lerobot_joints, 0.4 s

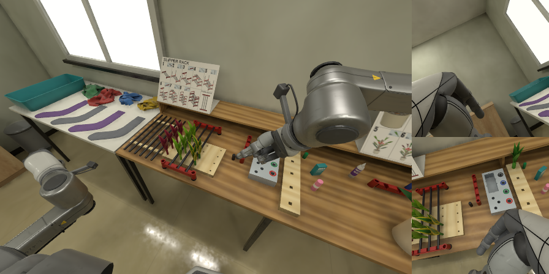R joints 88 61 -69 130 -96 70 -34, 437 -23 373, -11 74 -66, 65 -45 -61, 14, tips 15 30 134, 17 73 136, 7 47 80, -11 44 71. L joints -29 50 1 130 -38 -89 97, 353 637 261, 34 64 -68, -15 -68 -72, 14, tips 15 -29 134, 17 -72 135, 7 -47 80, -11 -44 71. Torso joints 749. Base. Camera 133 19 712, 71 16 -69, 22 -98 0
{"right_j1.pos": 87.7, "right_j2.pos": 60.7, "right_j3.pos": -68.8, "right_j4.pos": 129.7, "right_j5.pos": -96.2, "right_j6.pos": 69.6, "right_j7.pos": -33.8, "right_grip.pos": 13, "right_thumb_x.pos": 15.2, "right_thumb_y.pos": 29.7, "right_thumb_z.pos": 133.7, "right_index_x.pos": 16.7, "right_index_y.pos": 72.5, "right_index_z.pos": 135.6, "right_middle_x.pos": 6.6, "right_middle_y.pos": 46.9, "right_middle_z.pos": 79.9, "right_ring_x.pos": -10.8, "right_ring_y.pos": 43.6, "right_ring_z.pos": 71.3, "left_j1.pos": -29.2, "left_j2.pos": 49.8, "left_j3.pos": 1.4, "left_j4.pos": 130.0, "left_j5.pos": -38.3, "left_j6.pos": -88.8, "left_j7.pos": 97.5, "left_grip.pos": 14, "left_thumb_x.pos": 15.0, "left_thumb_y.pos": -28.8, "left_thumb_z.pos": 133.8, "left_index_x.pos": 16.7, "left_index_y.pos": -72.2, "left_index_z.pos": 135.2, "left_middle_x.pos": 6.7, "left_middle_y.pos": -46.5, "left_middle_z.pos": 80.1, "left_ring_x.pos": -10.6, "left_ring_y.pos": -43.7, "left_ring_z.pos": 70.9, "t1.pos": 748.7, "forward.pos": 0.0, "left.pos": 0.0, "turn_left.pos": 0.0}

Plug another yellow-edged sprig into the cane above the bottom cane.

{"right_j1.pos": 84.6, "right_j2.pos": 56.4, "right_j3.pos": -71.7, "right_j4.pos": 124.8, "right_j5.pos": -104.9, "right_j6.pos": 66.6, "right_j7.pos": -39.8, "right_grip.pos": 13, "right_thumb_x.pos": 15.5, "right_thumb_y.pos": 29.6, "right_thumb_z.pos": 133.7, "right_index_x.pos": 16.5, "right_index_y.pos": 72.1, "right_index_z.pos": 135.6, "right_middle_x.pos": 7.0, "right_middle_y.pos": 47.0, "right_middle_z.pos": 79.6, "right_ring_x.pos": -10.8, "right_ring_y.pos": 43.6, "right_ring_z.pos": 70.9, "left_j1.pos": -29.2, "left_j2.pos": 49.8, "left_j3.pos": 1.4, "left_j4.pos": 130.0, "left_j5.pos": -38.3, "left_j6.pos": -88.8, "left_j7.pos": 97.5, "left_grip.pos": 14, "left_thumb_x.pos": 15.2, "left_thumb_y.pos": -28.7, "left_thumb_z.pos": 133.8, "left_index_x.pos": 17.0, "left_index_y.pos": -72.0, "left_index_z.pos": 135.3, "left_middle_x.pos": 6.6, "left_middle_y.pos": -46.7, "left_middle_z.pos": 80.3, "left_ring_x.pos": -10.6, "left_ring_y.pos": -43.0, "left_ring_z.pos": 70.5, "t1.pos": 748.7, "forward.pos": -0.1, "left.pos": -0.1, "turn_left.pos": 0.0}
